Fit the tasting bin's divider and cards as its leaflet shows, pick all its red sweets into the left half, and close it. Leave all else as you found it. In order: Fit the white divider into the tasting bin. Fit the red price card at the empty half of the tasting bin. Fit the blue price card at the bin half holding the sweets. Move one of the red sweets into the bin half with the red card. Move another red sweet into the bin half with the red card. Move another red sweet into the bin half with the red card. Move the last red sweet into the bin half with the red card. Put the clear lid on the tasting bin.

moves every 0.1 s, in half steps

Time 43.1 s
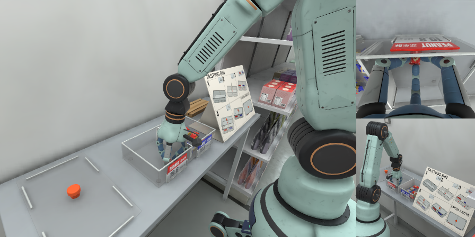C528 R498597357493600496406492467022t500480646i518510646m486508645e557469344

R500502500t500501500i499499500
Rt500499500i501501500m499501500
Rt500497500i503502500m497502500
R500496500t500496500m497502500
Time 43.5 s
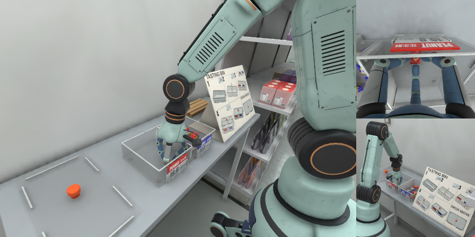C528 R498597357493600496406492467025t500479646i519511646m485509644e557469344

R500476500m495502501
R500452500t500498501m495502502
R500430500t500498501i501501501m496502502
R501418506501502498500i501501501m497502501
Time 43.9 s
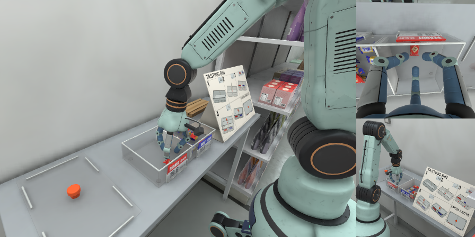C528 R498588357493600497406492467032t500475647i521512646m480512646e564466341

R509426530503512495500t500499500
R518442560504522491500
R527466587505530489500
R533484607508532488500
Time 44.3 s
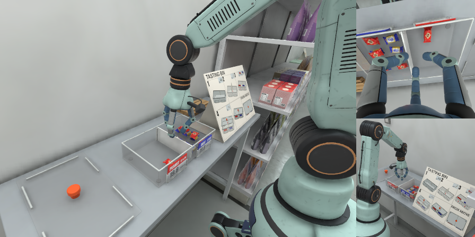C528 R503575372498600500401498484035t500474647i522513647m478513646e570464340

R539502616509534489500
R539516616509534489500
R538524613510532492500
R534528606510530492500
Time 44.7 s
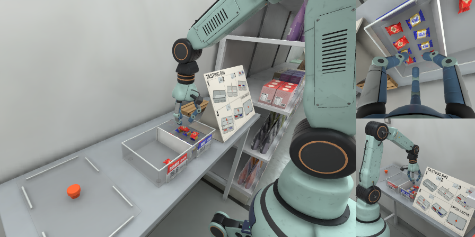C528 R511577393505600505400505505035t500474647i522513647m478513646e564466345

R526524581509524494500
R519518555508516495500
R510512528505508496500
hold
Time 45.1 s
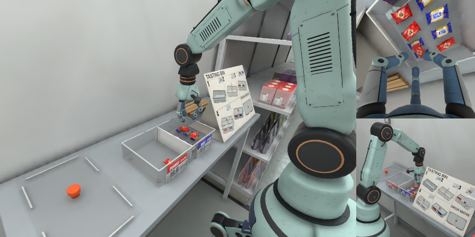C528 R515581406509599508402508519035t500474647i522513647m478513646e560469351

hold
R500500500
hold
hold
R502522501t500497500i503501500m497502500
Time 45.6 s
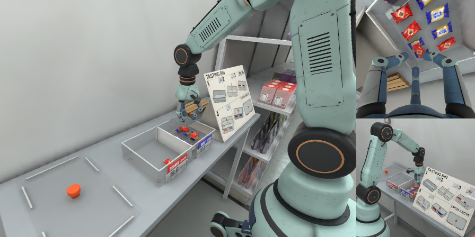C528 R515581406510599508402508519035t500474647i522513647m478513646e560469351

R503544499
R503550499
R500542500i501501500
R500534500
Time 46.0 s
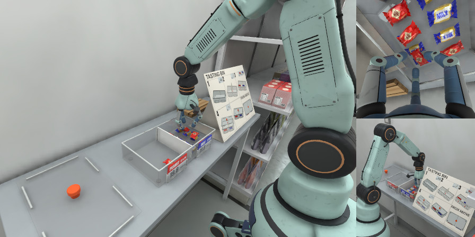C528 R516591406510599508402508518041t500471647i525514647m475515646e556471355

R500526500
R501514498
hold
R500500500
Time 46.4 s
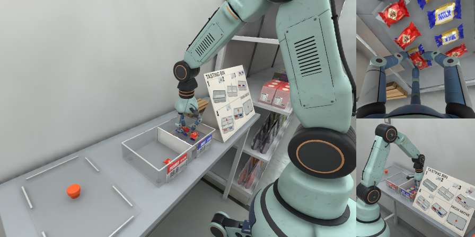C528 R516594406510599508402508519042t500471647i525514647m475515646e555473356

hold
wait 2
R500502500t500512500i489494500m510494500
hold
R500502500t500513500i489493500m510494500
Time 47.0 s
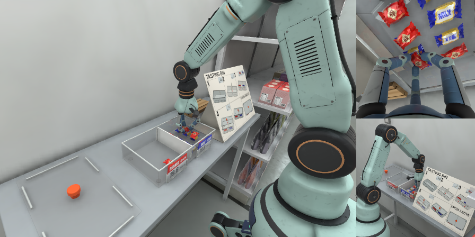C528 R516594406509599508402508519026t500481647i519510648m480511648e555473356

Rt500506500i500500499m500501500
Rt500502498i493497496m506498497
Rt500504497i489495495m510495495
hold
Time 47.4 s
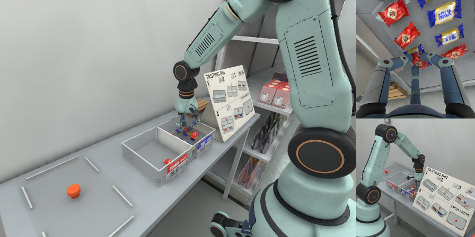C528 R516594406509599508402508519023t500484646i518510647m481510647e555473356

Ri490496496m509497496
Rm509498497
Ri491497496m509499497
hold
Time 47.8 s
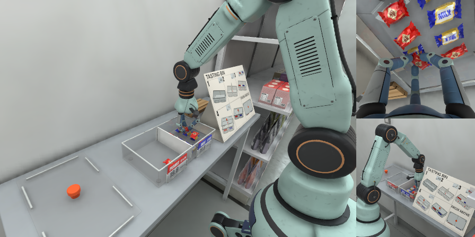C528 R516594406510599508402508519021t500484646i518509647m482509646e555473356

hold
R500480500
R498458499
R489434488i493497497m507497497
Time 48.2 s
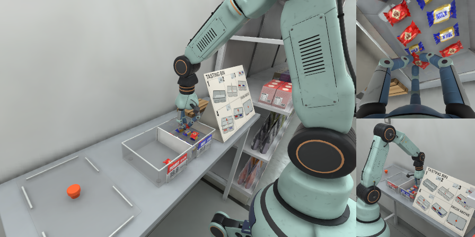C528 R515588406509599508402508519019t500486645i517508646m482509646e557471354

R478426471500502500500t500501499
R457450446
R439482425i492499497
R430498414500502500500
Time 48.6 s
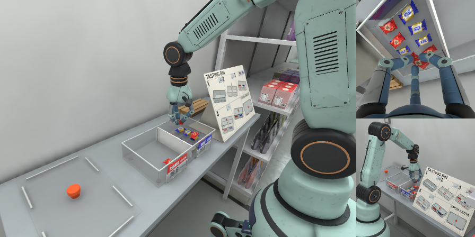C528 R507579395510599509402508520018t500486645i517507646m482509646e559468348

R431502412
R433508413
R439518422
R458548447498502499500
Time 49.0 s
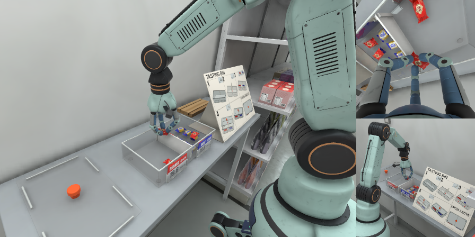C528 R493580377510599509402508520018t500486645i516507646m482508646e554470346

R480572475
R494568494i492500497
R501550498
R500534500m508499497
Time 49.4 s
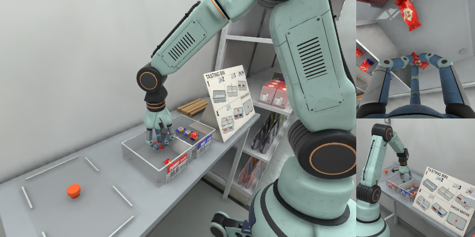C528 R490594374511599509403509521018t500486645i516507646m482508646e545475348

R500526500
hold
R500504500
Ri493498497m507498497
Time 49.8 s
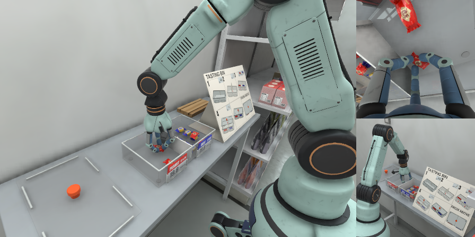C528 R490597374510599508403508521018t500487644i516507646m482509646e544476349

hold
Ri495499498m505498498
Ri498500499m502499499
R500502500t500499500i501501500m499501500
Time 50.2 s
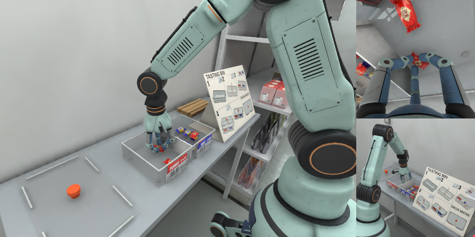C528 R490597374510599508403508521018t500487644i516507646m482508646e544476349

Rt500496500i503502500m497502500
R500496500t500494500i505503500m496503500
R500476500t500491501i506505500m495504500
R500452500t500492502i504504501m498503501
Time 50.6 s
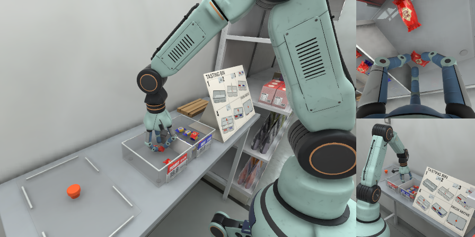C528 R490594374510599508403508521031t500479645i522511646m477512646e545475348

R502430501
R505418503499498502500t500497501m501501500
R527428517495494504500
R554446535492490505500
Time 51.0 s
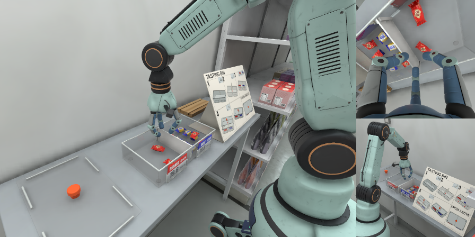C528 R492580375508599507402507519035t500475646i523512647m478513647e555470345

R579472554491486506500
R594498564493484507500
R599518564493484507500
R594526561494486506500
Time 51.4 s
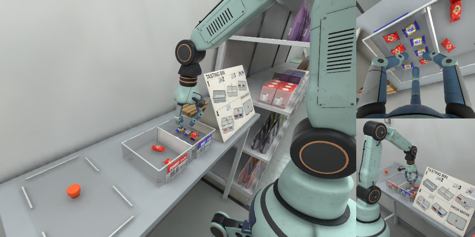C528 R514578389501600501400501506035t500474646i523512647m478513647e566465343

R572524547495490504500
R549518532498492503500
R523510515
R508504505
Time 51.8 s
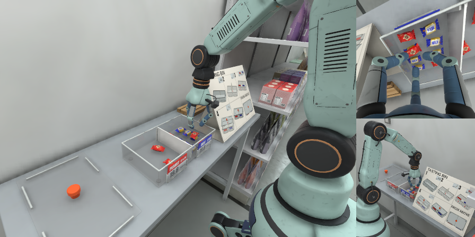C528 R523582395499600499400499501035t500474646i523512647m478513647e568465344

hold
hold
hold
R497520501500496500500t500502499i496498499m503498499
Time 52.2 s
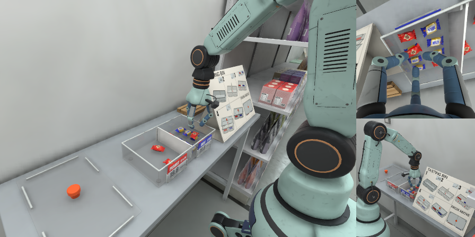C528 R523582395499600499400499501035t500474646i523512647m478513646e568465344

R494542501501490503500t500506498i492496497m507495497
R494554501t500502500i497499499m502498499
R498554499500496500500t500498501i502502501m498501501
R501542498
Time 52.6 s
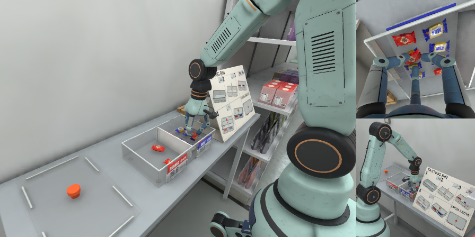C528 R522593395499600499400499496030t500476646i520511646m480511646e563468350

R500526500t500498501
R500518500502500501500
R500516500
R500510500
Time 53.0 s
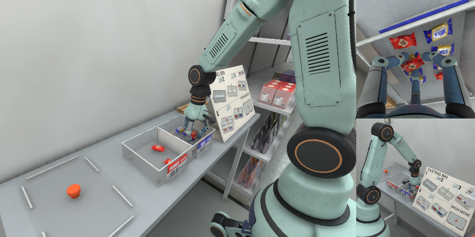C528 R522597395498600500400498496033t500475647i521512647m479512646e560469352

R500504500
hold
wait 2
R497492501498496499500t500499500i502501500m498501500
R496486499497494498500
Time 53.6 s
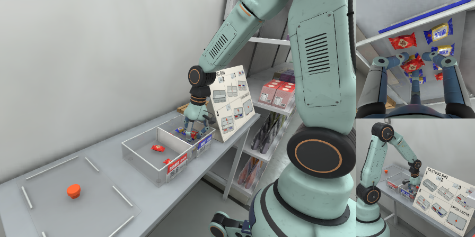C528 R522597395498600500400498496033t500475647i521512647m479512646e560469352

R496484499496496499500t500499500
R497484501
R499490502
R500496500
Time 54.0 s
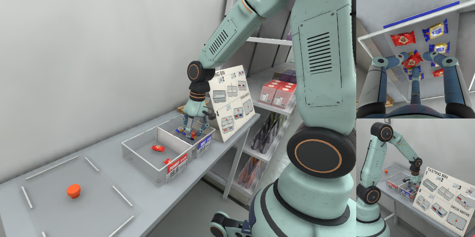C528 R521594395499600497400499493037t500474647i523513647m477513646e561469351

hold
hold
R500502500t500507500i495497500m505497500
Rt500513500i490494500m510494500
Ri490494500m510494500
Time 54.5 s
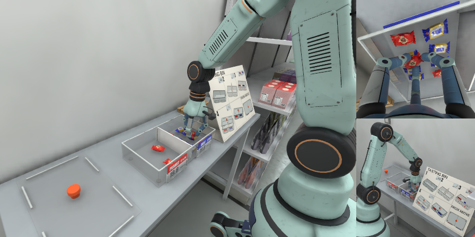C528 R521594395499600497400499493025t500481648i517510647m481512647e561469351

Rt500501499i499499499m501499499
Rt500504497i498499498m505495496
Rt500506496i497499497m507493495
Rt500508497i495498498m508493496
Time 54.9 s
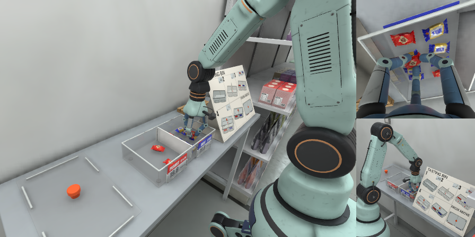C528 R521594395499600497400499493023t500481647i516509646m482512647e561469351

hold
hold
R498482499t500504498i498499499m505494497
R497458498
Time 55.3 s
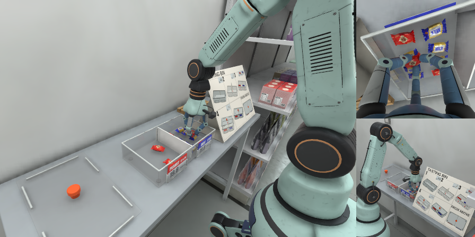C528 R521591395499600497400499493021t500482646i515509646m482511646e562468350

R489434491500498500500m505494497
R476426482i499500500
R451450461501498498500
R430482442500496500500t500505498i498499499m506493497
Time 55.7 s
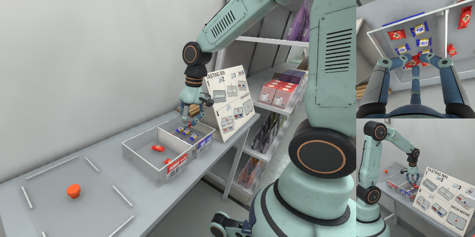C528 R516579391499600498400499492022t500482646i515509646m482511646e567465344

R418496432498494499500t500506498i497498499m507493497
R416500428
R417502429499496502500m507493496
R418504432499494502500
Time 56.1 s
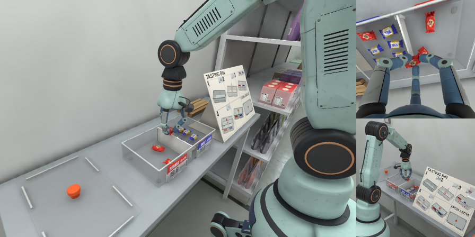C528 R496579374500600498401500488021t500482647i515509646m482511647e561467344

R421512434
R429524440499496502500
R456550462
R481570485
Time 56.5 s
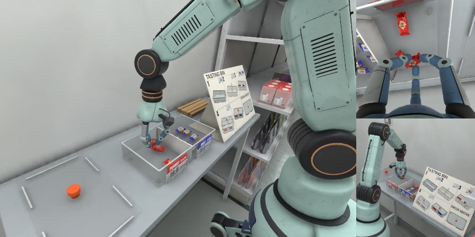C528 R483584364500600498401500486021t500482647i515509646m482511647e551471345

R497566498
R500548500
R501532498
R500522500
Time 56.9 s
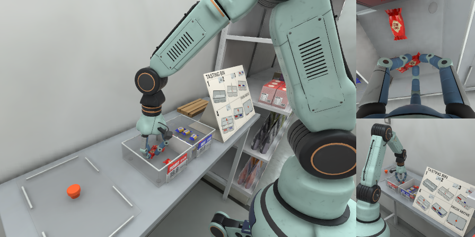C528 R483596363499600498401499486021t500482647i515509646m482511647e545475347

R500514500i498499499m507492496
hold
hold
Rt500504498i499500499m505494497
